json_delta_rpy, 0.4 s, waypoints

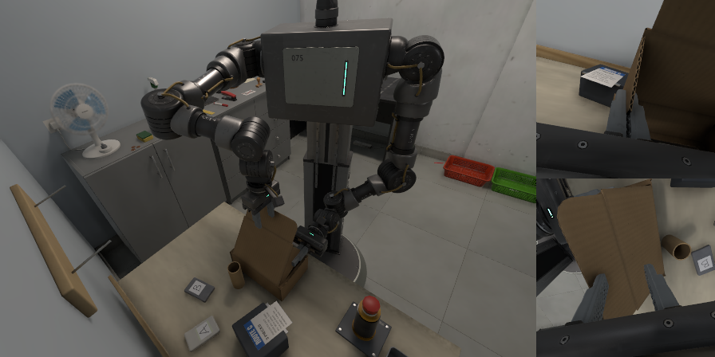R 430 -87 252, 0 -1 -100, 94 -34 0, 47. L 460 9 116, 95 -31 0, -31 -95 2, 2. Base. Camera 907 176 831, -71 -35 -62, -37 92 -10

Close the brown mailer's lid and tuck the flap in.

{"right": {"position": {"x": -23.7, "y": 6.8, "z": -32.6}, "rotation": {"roll": -0.3, "pitch": -2.1, "yaw": 0.5}}, "left": {"position": {"x": -0.6, "y": -1.2, "z": 0.2}, "rotation": {"roll": -0.3, "pitch": -0.1, "yaw": 0.0}, "grip": 0.00}}
